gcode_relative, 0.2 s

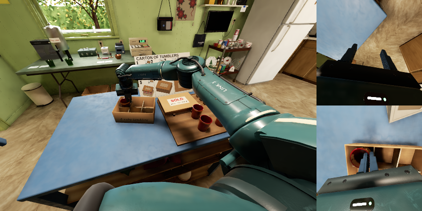R 649 -114 76, 27 -1 -96, -25 -97 -6, 5. L 445 328 198, 27 0 -96, -24 97 -7, 68. Base. Head -27 40. Camera 105 -38 473, 68 -35 -65, -45 -89 0

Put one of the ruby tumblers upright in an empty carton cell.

T1 G91 G1 X0.0 Y0.2 Z-0.5 A0.0 B0.0 C0.0 S0.0
